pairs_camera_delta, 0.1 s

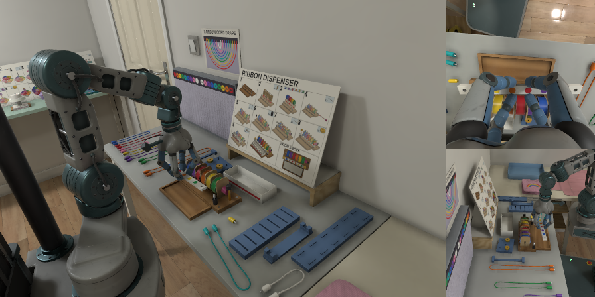R -140 77 968, 10 87 48, 7 -49 87, 31, tips 0 -25 157, 25 0 157, 0 25 157, -25 0 157. Base. Camera 605, -9 -88 -46

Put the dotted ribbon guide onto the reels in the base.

position x=+2 y=+42 z=+5 rotation rx=-0.3 ry=+3.6 rz=+2.0 grip=-15 thumb thumb_x=+0 thumb_y=+3 thumb_z=-1 index index_x=-6 index_y=+0 index_z=-2 middle middle_x=+0 middle_y=-6 middle_z=-3 ring ring_x=+6 ring_y=+0 ring_z=-2 | base forward=+0 left=+0 turn_left=+0.0
